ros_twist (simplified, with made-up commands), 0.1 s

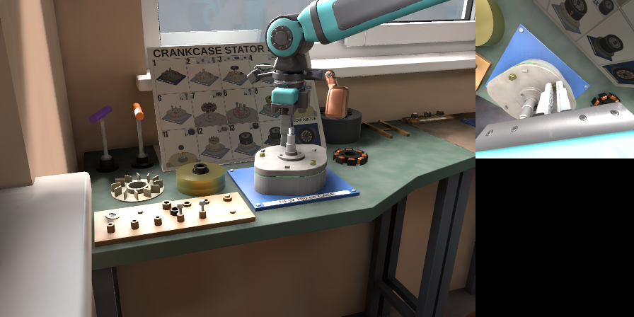R 637 -240 81, 0 0 -100, -19 -98 0, 9. Base. Camera 611 690 396, 14 -92 -36, -99 -14 -1

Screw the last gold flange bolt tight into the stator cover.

twist: {linear: {x: 0.000, y: 0.000, z: 0.000}, angular: {x: 0.00, y: 0.00, z: 0.00}}
gripper: {position: 0.024}
cmd_vel: {linear: {x: 0.000, y: 0.000}, angular: {z: 0.00}}
